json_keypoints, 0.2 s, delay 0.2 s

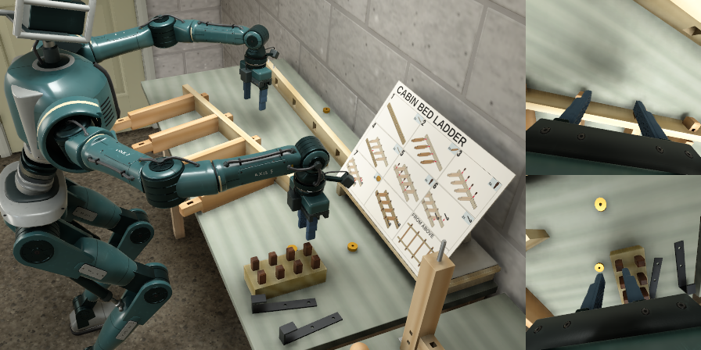R 492 -545 112, 1 1 -100, 0 -100 -1, 32. L 584 52 113, -4 -1 -100, 23 -97 0, 75. Base. Camera 69 -1371 964, 28 74 -60, 93 -36 0
{"right": {"points": [491.0, -545.8, 231.7, 491.9, -519.0, 111.9, 491.7, -570.9, 111.6]}, "left": {"points": [589.3, 52.8, 232.8, 595.4, 5.5, 112.9, 573.4, 97.9, 112.9]}, "base": [0.0, 0.0, 0.000]}

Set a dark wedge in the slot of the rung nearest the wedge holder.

{"right": {"points": [493.8, -555.2, 225.7, 494.3, -529.4, 105.7, 494.1, -581.3, 105.8]}, "left": {"points": [589.3, 52.9, 232.9, 595.4, 5.6, 113.0, 573.4, 98.0, 113.0]}, "base": [-0.1, 0.0, 0.000]}
